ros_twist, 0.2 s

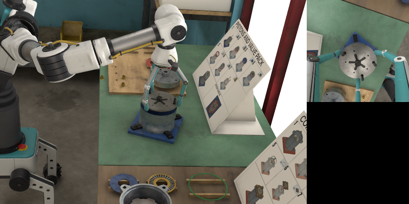R 613 -473 106, 0 0 -100, -96 27 0, 117, tips 0 -65 199, 56 33 199, -56 33 200. Base. Camera 353 -1747 908, 16 83 -53, 99 -13 9

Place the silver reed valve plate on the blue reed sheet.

twist: {linear: {x: 0.001, y: 0.001, z: -0.023}, angular: {x: 0.00, y: 0.00, z: 0.00}}
gripper: {position: 0.102}
thumb: {thumb_x: 0.000, thumb_y: 0.000, thumb_z: 0.000}
index: {index_x: 0.000, index_y: 0.000, index_z: 0.000}
middle: {middle_x: 0.000, middle_y: 0.000, middle_z: 0.000}
cmd_vel: {linear: {x: 0.000, y: 0.000}, angular: {z: 0.00}}
